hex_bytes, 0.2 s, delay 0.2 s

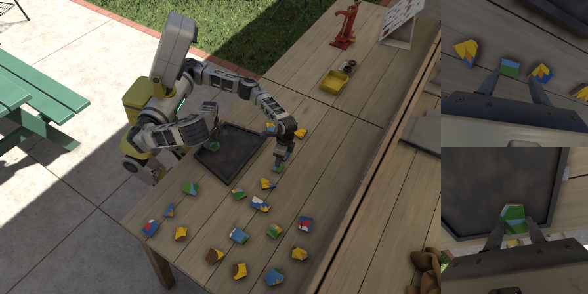R -46 1120 940, 0 100 0, -55 0 -83, 47. L 253 1109 839, 0 100 0, 43 0 90, 61. Base. Camera 1173, 0 78 63, 100 0 0

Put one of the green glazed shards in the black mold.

7F17F7846800800800A7B7FB80D7F8800800800713800800800
